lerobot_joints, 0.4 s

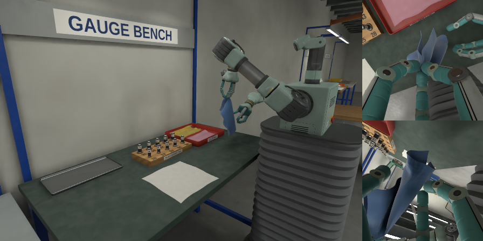R joints 71 57 -78 119 -72 47 29, 421 -73 1016, 0 88 -47, -100 0 0, 38, tips 0 -60 146, 9 5 147, -9 5 147. L joints 130 16 -104 99 -92 98 -37, 455 19 1179, 18 0 -98, 8 -100 2, 5, tips 0 7 146, 10 -7 147, -10 -7 147. Torso joints 373. Base. Camera -192 1156 1372, 64 -72 -26, -75 -67 0
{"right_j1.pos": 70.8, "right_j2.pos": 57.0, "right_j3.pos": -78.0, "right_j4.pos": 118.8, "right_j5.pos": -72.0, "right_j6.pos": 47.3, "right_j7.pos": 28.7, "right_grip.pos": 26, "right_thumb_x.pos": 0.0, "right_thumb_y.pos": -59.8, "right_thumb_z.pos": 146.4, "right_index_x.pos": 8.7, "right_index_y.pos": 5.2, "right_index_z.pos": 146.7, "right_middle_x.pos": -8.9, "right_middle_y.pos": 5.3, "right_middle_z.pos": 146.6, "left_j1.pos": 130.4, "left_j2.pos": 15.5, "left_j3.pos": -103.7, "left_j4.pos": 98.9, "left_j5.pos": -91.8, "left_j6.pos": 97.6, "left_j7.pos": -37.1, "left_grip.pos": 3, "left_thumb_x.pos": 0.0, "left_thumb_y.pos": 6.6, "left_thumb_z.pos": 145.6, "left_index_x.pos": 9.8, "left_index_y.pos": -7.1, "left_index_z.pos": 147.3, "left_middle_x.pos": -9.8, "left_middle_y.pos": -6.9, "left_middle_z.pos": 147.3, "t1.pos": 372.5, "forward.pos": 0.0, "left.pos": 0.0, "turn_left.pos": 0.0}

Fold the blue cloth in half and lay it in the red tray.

{"right_j1.pos": 70.8, "right_j2.pos": 57.0, "right_j3.pos": -78.0, "right_j4.pos": 118.7, "right_j5.pos": -72.1, "right_j6.pos": 47.3, "right_j7.pos": 28.7, "right_grip.pos": 26, "right_thumb_x.pos": 0.0, "right_thumb_y.pos": -60.3, "right_thumb_z.pos": 147.0, "right_index_x.pos": 9.0, "right_index_y.pos": 4.7, "right_index_z.pos": 146.4, "right_middle_x.pos": -8.0, "right_middle_y.pos": 4.3, "right_middle_z.pos": 146.9, "left_j1.pos": 130.4, "left_j2.pos": 15.5, "left_j3.pos": -103.7, "left_j4.pos": 98.9, "left_j5.pos": -91.8, "left_j6.pos": 97.6, "left_j7.pos": -37.1, "left_grip.pos": 0, "left_thumb_x.pos": 0.0, "left_thumb_y.pos": 2.2, "left_thumb_z.pos": 142.8, "left_index_x.pos": 9.0, "left_index_y.pos": -5.0, "left_index_z.pos": 146.8, "left_middle_x.pos": -8.0, "left_middle_y.pos": -5.0, "left_middle_z.pos": 146.9, "t1.pos": 372.5, "forward.pos": 0.0, "left.pos": 0.0, "turn_left.pos": 0.0}
